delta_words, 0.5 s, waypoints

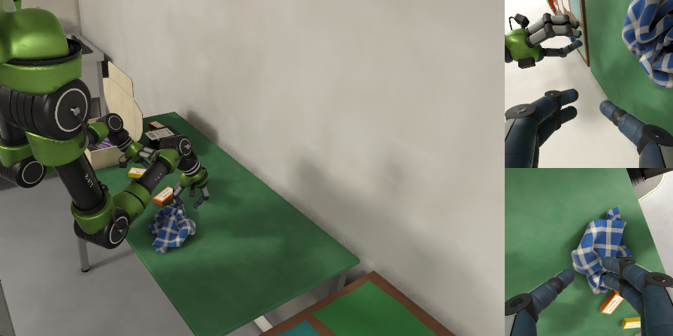R -134 904 1226, -15 98 12, -98 -14 -13, 32, tips 0 -25 146, 12 24 147, -12 24 147. L -245 867 1376, 88 29 -37, -12 90 42, 25, tips 0 22 145, 12 -21 146, -12 -21 146. Base. Camera 1071, 4 52 85, 100 -9 0

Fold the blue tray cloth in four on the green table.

R left 19 down 18 away 9 tipnear 2 cw 8 tipleft 1 close 1t500500500i500500500m500500500 L left 20 down 4 away 7 tipnear 29 ccw 21 tipright 5 open 1t500500500i500500500m500499500 B500500500
